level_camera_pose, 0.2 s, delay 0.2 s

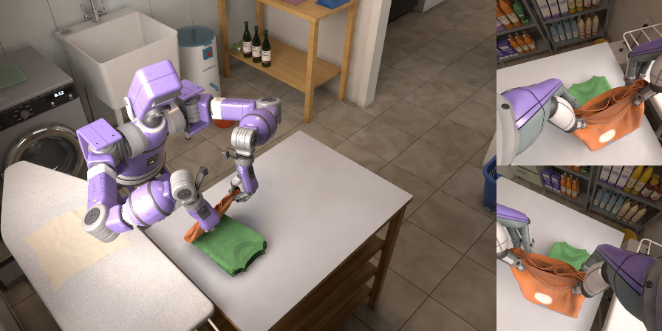R -168 1094 962, -16 82 54, 66 50 -56, 3, tips 14 34 126, 22 51 126, 1 52 126, -11 43 119. L -90 1094 1054, -56 83 7, -66 -50 56, 1, tips 13 -35 125, 21 -49 125, 5 -52 127, -12 -43 120. Base. Camera 2102, -2 67 74, 100 3 0
R458774490484582554566550444003t500500500i500500500m500500500r500500500 L478773514444583507434450556001t500500500i500500500m500500500r500500500 B500500500

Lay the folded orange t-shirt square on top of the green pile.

R462776487482581556565553445000t506542480i497477489m504488493r499500500 L481776510442581509435447555000t507461480i498522489m499513493r500501499
